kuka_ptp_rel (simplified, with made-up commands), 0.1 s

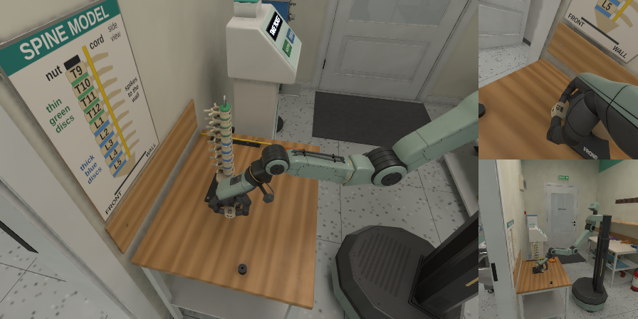R joints -41 39 67 -1 -67 12, 639 512 74, -3 11 -99, 86 52 3, 18, tips 23 30 129, 23 81 131, 8 54 77, -13 50 68. Torso joints 538. Base. Camera 312 887 825, 43 -56 -71, -80 -60 -1

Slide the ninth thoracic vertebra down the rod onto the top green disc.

PTP_REL {A1 1.84, A2 -1.19, A3 2.47, A4 3.96, A5 -1.82, A6 -5.78}
GRIP(3.4)
